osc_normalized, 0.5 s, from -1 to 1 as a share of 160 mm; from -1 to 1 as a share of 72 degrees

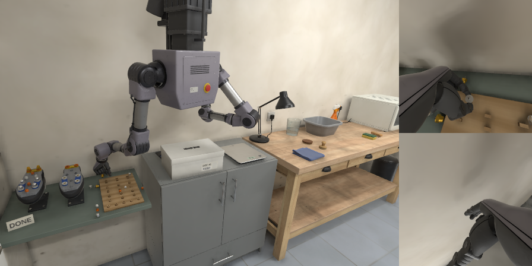R 237 -423 567, 2 -73 68, 82 40 41, 96, tips 15 -12 123, 26 105 124, 5 106 125, -16 106 122, -40 102 103. L 457 254 46, -17 -31 -93, -93 -27 26, 4, tips 15 -33 124, 22 -59 126, 5 -44 66, -12 -42 59, -27 -39 54. Base. Camera -842 777 813, 65 -68 -34, -71 -70 3

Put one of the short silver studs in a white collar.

[0.000, 0.000, 0.000, 0.000, 0.000, 0.000, -1.00, 0.000, 0.000, 0.000, 0.000, 0.000, 0.000, 0.000, 0.000, 0.000, 0.000, 0.000, 0.000, 0.000, 0.000, 0.000, -0.563, 0.173, 0.048, 0.259, 0.206, 0.339, 1.00, 0.004, -0.024, -0.007, -0.004, 0.018, -0.009, 0.000, 0.000, -0.015, -0.001, -0.004, -0.015, -0.001, -0.005, -0.018, 0.000, 0.000, 0.000]
